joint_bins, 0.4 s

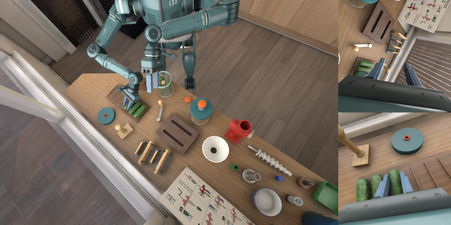R joints 70 36 -85 98 -149 96 101, 562 -240 33, 51 -46 -72, -65 -76 2, 29. L joints 116 15 -95 86 -105 74 152, 585 -3 310, 68 -10 -72, 70 -19 69, 53. Torso joints 408. Base. Camera 906 170 885, -33 -15 -93, -7 99 -14

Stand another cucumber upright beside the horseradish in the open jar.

140 129 123 131 139 130 130 58 128 128 128 128 128 128 128 122 128 128 128 128
